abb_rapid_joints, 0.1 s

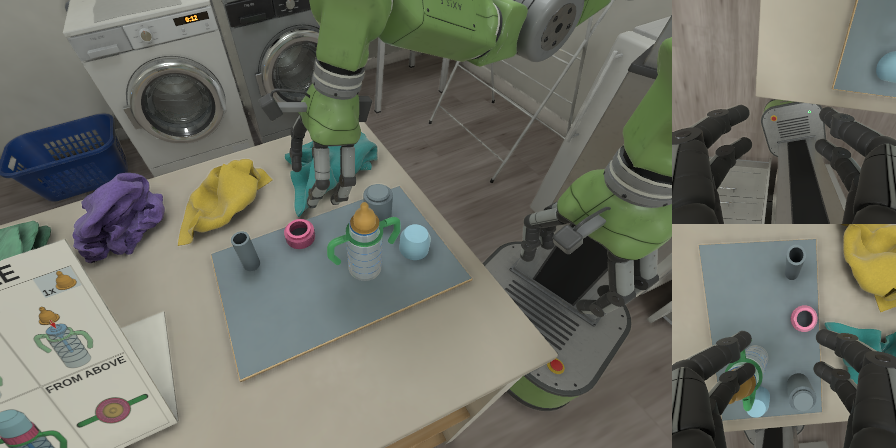R joints 12 -2 65 53 132 124 -126, 584 -326 193, 24 -14 -96, -36 -93 4, 62, tips 18 -39 147, 18 39 146, -18 39 146, -18 -39 147. L joints -27 -13 71 56 120 149 -136, 453 1 166, 0 -1 -100, -22 -98 1, 67, tips 18 42 147, 18 -41 147, -18 -41 147, -18 42 147. Torso joints 786. Base. Camera 802 7 563, -38 -51 -77, -75 66 -7
T_ROB_R: MoveAbsJ [11.9,-2.1,64.7,52.6,131.9,124.0,-125.7], vmax, fine, tool0;
T_ROB_R: g_MoveTo 61.5;
T_ROB_R: Set_thumb [18.4,-38.6,146.6];
T_ROB_R: Set_index [18.4,38.9,146.3];
T_ROB_R: Set_middle [-18.4,38.8,146.1];
T_ROB_R: Set_ring [-18.4,-38.9,146.6];
T_ROB_L: MoveAbsJ [-27.4,-13.3,71.1,55.7,120.0,148.6,-135.6], vmax, fine, tool0;
T_ROB_L: g_MoveTo 67.1;
T_ROB_L: Set_thumb [18.4,41.6,146.7];
T_ROB_L: Set_index [18.4,-41.5,146.6];
T_ROB_L: Set_middle [-18.4,-41.5,146.6];
T_ROB_L: Set_ring [-18.4,41.6,146.7];
Set_torso [785.8];
Set_base [0.0,0.0,0.0];

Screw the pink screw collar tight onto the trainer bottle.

T_ROB_R: MoveAbsJ [15.7,6.4,61.7,42.6,133.9,125.9,-135.9], vmax, fine, tool0;
T_ROB_R: g_MoveTo 61.9;
T_ROB_R: Set_thumb [18.4,-38.0,146.5];
T_ROB_R: Set_index [18.4,39.3,146.3];
T_ROB_R: Set_middle [-18.4,39.3,146.1];
T_ROB_R: Set_ring [-18.4,-38.8,146.6];
T_ROB_L: MoveAbsJ [-27.4,-13.2,71.1,55.6,120.0,148.6,-135.6], vmax, fine, tool0;
T_ROB_L: g_MoveTo 68.0;
T_ROB_L: Set_thumb [18.4,41.5,146.7];
T_ROB_L: Set_index [18.4,-41.7,146.6];
T_ROB_L: Set_middle [-18.4,-41.7,146.6];
T_ROB_L: Set_ring [-18.4,41.7,146.6];
Set_base [-0.1,0.1,0.0];
